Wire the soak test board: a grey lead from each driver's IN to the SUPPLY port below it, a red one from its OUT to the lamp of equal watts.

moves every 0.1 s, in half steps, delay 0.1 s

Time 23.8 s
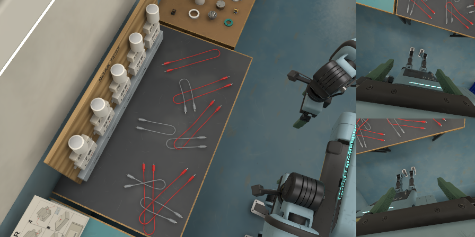C567 R601735358499600500538500593110e665699398 L571734285500600499537500593110e552702214

hold
B502498500
B509494500
B518489500
B527483499
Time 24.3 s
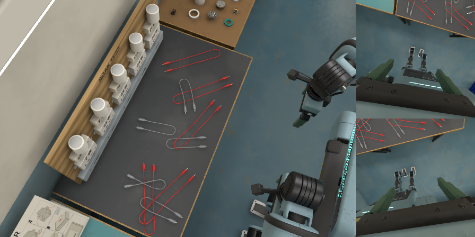C567 R601734359499600500538500593110e664699400 L570734287500600500537500593110e551702215

B535477499
B541473499
B546470499
B550467498
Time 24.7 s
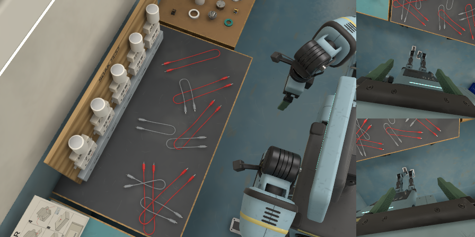C567 R589735376499600500538500592110e654699414 L558734303500600500537500593110e541702230

B553465498
B554465499
B554465499
B552466499
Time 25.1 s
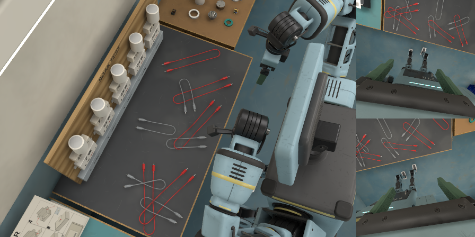C567 R573735399499600500539500592110e639699436 L542734327500600499537500593110e525702253

B549468499
B544472499
B538475499
B531479499
